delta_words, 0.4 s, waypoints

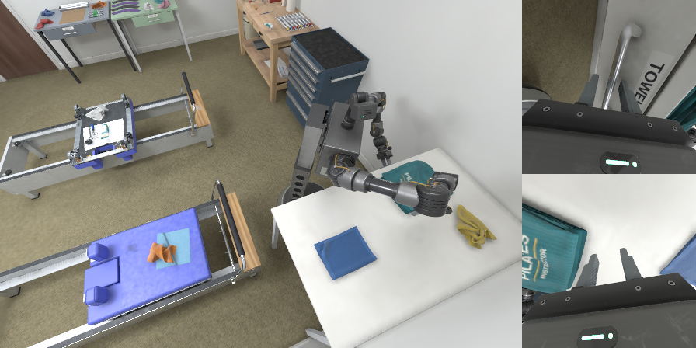R 811 1110 475, 0 100 0, -54 0 -84, 39. L 941 1383 944, 29 53 -80, 19 -85 -49, 37. Base. Camera 2081, -2 84 54, 100 2 0

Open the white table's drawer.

R right 0 L down 1 near 1 tipaway 0 close 37 B500500500
